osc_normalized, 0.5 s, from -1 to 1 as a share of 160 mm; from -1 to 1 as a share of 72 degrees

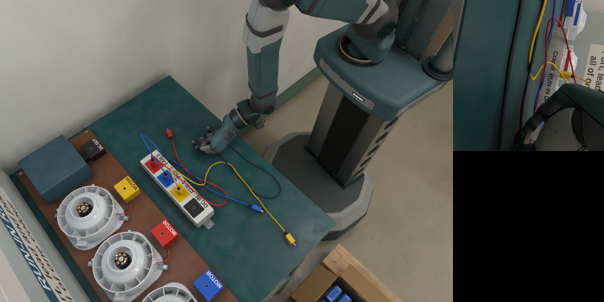R 537 -110 12, 48 -64 -60, 80 59 0, 3, tips 15 33 124, 16 59 125, 6 44 70. Camera 793 427 914, -29 -44 -85, -83 56 -1

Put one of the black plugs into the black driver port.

[0.011, 0.018, 0.127, 0.000, 0.000, 0.000, 1.00, 0.012, 0.085, -0.030, 0.014, -0.082, -0.032, 0.001, 0.002, -0.024]
